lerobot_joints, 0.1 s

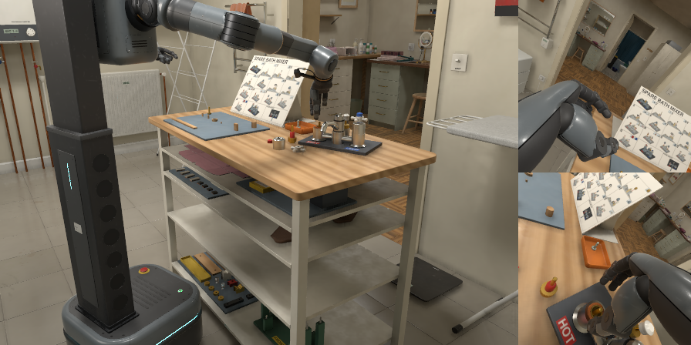R joints 4 78 -15 89 102 -49 -43, 517 -498 962, -1 0 -100, 82 57 -1, 58, tips 17 10 124, 27 84 125, 6 84 125, -13 40 66. L joints 1 72 -3 96 132 -36 11, 588 358 1108, 19 -91 -38, -98 -21 0, 19, tips 17 -22 124, 26 -71 125, 6 -44 75, -13 -40 67. Torso joints 779. Base. Camera -808 -1313 1288, 73 60 -34, 63 -78 -1
{"right_j1.pos": 4.1, "right_j2.pos": 77.9, "right_j3.pos": -15.4, "right_j4.pos": 88.7, "right_j5.pos": 102.3, "right_j6.pos": -49.3, "right_j7.pos": -42.5, "right_grip.pos": 60, "right_thumb_x.pos": 16.5, "right_thumb_y.pos": 9.5, "right_thumb_z.pos": 124.0, "right_index_x.pos": 26.9, "right_index_y.pos": 83.8, "right_index_z.pos": 125.2, "right_middle_x.pos": 5.6, "right_middle_y.pos": 84.1, "right_middle_z.pos": 124.8, "right_ring_x.pos": -13.1, "right_ring_y.pos": 40.2, "right_ring_z.pos": 66.3, "left_j1.pos": 0.7, "left_j2.pos": 71.9, "left_j3.pos": -2.9, "left_j4.pos": 95.6, "left_j5.pos": 131.9, "left_j6.pos": -36.4, "left_j7.pos": 10.9, "left_grip.pos": 20, "left_thumb_x.pos": 16.5, "left_thumb_y.pos": -21.6, "left_thumb_z.pos": 123.7, "left_index_x.pos": 25.7, "left_index_y.pos": -71.1, "left_index_z.pos": 125.0, "left_middle_x.pos": 5.6, "left_middle_y.pos": -43.5, "left_middle_z.pos": 74.9, "left_ring_x.pos": -13.1, "left_ring_y.pos": -40.3, "left_ring_z.pos": 66.7, "t1.pos": 779.3, "forward.pos": 0.0, "left.pos": 0.0, "turn_left.pos": 0.0}

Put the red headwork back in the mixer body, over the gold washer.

{"right_j1.pos": -2.5, "right_j2.pos": 82.2, "right_j3.pos": -13.8, "right_j4.pos": 98.9, "right_j5.pos": 100.3, "right_j6.pos": -43.7, "right_j7.pos": -34.9, "right_grip.pos": 61, "right_thumb_x.pos": 16.6, "right_thumb_y.pos": 9.0, "right_thumb_z.pos": 124.0, "right_index_x.pos": 26.5, "right_index_y.pos": 84.2, "right_index_z.pos": 125.1, "right_middle_x.pos": 5.6, "right_middle_y.pos": 84.5, "right_middle_z.pos": 124.9, "right_ring_x.pos": -13.2, "right_ring_y.pos": 40.5, "right_ring_z.pos": 66.2, "left_j1.pos": 0.7, "left_j2.pos": 71.9, "left_j3.pos": -2.9, "left_j4.pos": 95.6, "left_j5.pos": 131.8, "left_j6.pos": -36.3, "left_j7.pos": 10.9, "left_grip.pos": 20, "left_thumb_x.pos": 16.7, "left_thumb_y.pos": -20.8, "left_thumb_z.pos": 123.5, "left_index_x.pos": 26.0, "left_index_y.pos": -71.6, "left_index_z.pos": 124.8, "left_middle_x.pos": 5.6, "left_middle_y.pos": -43.5, "left_middle_z.pos": 75.0, "left_ring_x.pos": -13.2, "left_ring_y.pos": -39.8, "left_ring_z.pos": 66.3, "t1.pos": 779.3, "forward.pos": 0.0, "left.pos": 0.0, "turn_left.pos": 0.0}
